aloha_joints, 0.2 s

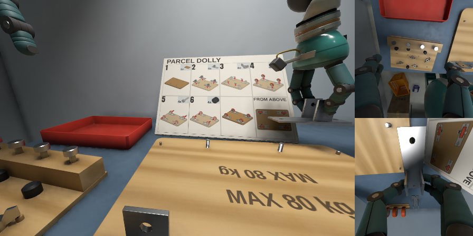R joints 114 72 -80 107 92 -101 58, 498 -274 114, 1 -30 -95, 100 0 1, 28, tips 0 -22 145, 12 23 146, -12 23 146. L joints 109 104 -53 134 -59 99 -30, 328 292 208, 0 0 -100, 0 -100 0, 126, tips 0 75 145, 12 -74 147, -12 -74 147. Torso joints 399. Base. Camera 190 12 155, 96 12 -25, 13 -99 0
[1.901, 1.821, -0.932, 2.331, -1.023, 1.731, -0.517, 1.00, 0.000, 0.075, 0.145, 0.012, -0.074, 0.147, -0.012, -0.074, 0.147, 1.988, 1.263, -1.390, 1.860, 1.605, -1.768, 1.020, 0.22, 0.000, -0.022, 0.145, 0.012, 0.023, 0.146, -0.012, 0.023, 0.146, 0.399, 0.000, 0.000, 0.000]

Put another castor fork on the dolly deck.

[1.902, 1.821, -0.931, 2.332, -1.022, 1.732, -0.516, 1.00, 0.000, 0.075, 0.145, 0.012, -0.074, 0.147, -0.012, -0.074, 0.147, 1.959, 1.227, -1.391, 1.903, 1.590, -1.739, 1.083, 0.10, 0.000, 0.008, 0.130, 0.012, -0.001, 0.137, -0.012, -0.002, 0.137, 0.399, 0.000, 0.000, 0.000]
